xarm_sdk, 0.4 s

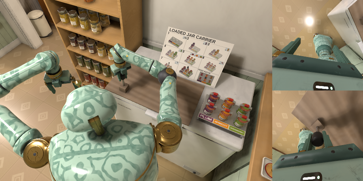R 561 -77 135, 0 0 -100, 43 -90 1, 33. L 420 218 248, 0 0 -100, 0 -100 0, 110. Base. Camera -171 -121 968, 60 -3 -80, -10 -99 -4
right.set_servo_cartesian([560.9, -77.0, 134.7, 179.7, 0.0, 25.4])
right.set_gripper_position(252)
left.set_servo_cartesian([419.7, 218.3, 248.3, 180.0, 0.1, 0.1])
left.set_gripper_position(850)
base.move(0.0, 0.0, 0.0)

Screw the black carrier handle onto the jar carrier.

right.set_servo_cartesian([560.6, -77.0, 171.1, 179.7, -0.1, 25.4])
right.set_gripper_position(152)
left.set_servo_cartesian([419.5, 218.1, 248.5, 180.0, 0.0, 0.1])
base.move(0.1, 0.0, 0.0)
